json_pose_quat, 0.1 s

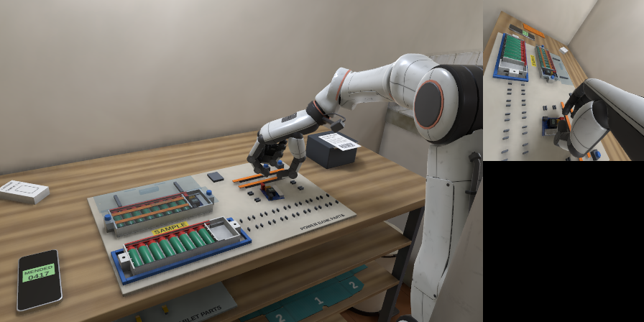R 616 74 876, 2 7 -100, 39 92 8, 5, tips 24 48 155, 25 85 157, 9 62 106, -14 57 94, -30 56 84. Base. Camera -213 385 1360, 86 -23 -45, -24 -97 4
{"arm": {"position": [0.616, 0.074, 0.876], "rotation": [0.005, 0.202, 0.979, 0.038], "gripper": 0.005, "thumb": [0.024, 0.048, 0.155], "index": [0.025, 0.085, 0.157], "middle": [0.009, 0.062, 0.106], "ring": [-0.014, 0.057, 0.094], "little": [-0.030, 0.056, 0.084]}, "base": [0.000, 0.000, 0.000]}

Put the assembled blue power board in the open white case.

{"arm": {"position": [0.618, 0.075, 0.872], "rotation": [0.000, 0.133, 0.991, 0.034], "index": [0.025, 0.086, 0.157], "middle": [0.008, 0.062, 0.106], "little": [-0.030, 0.056, 0.085]}}
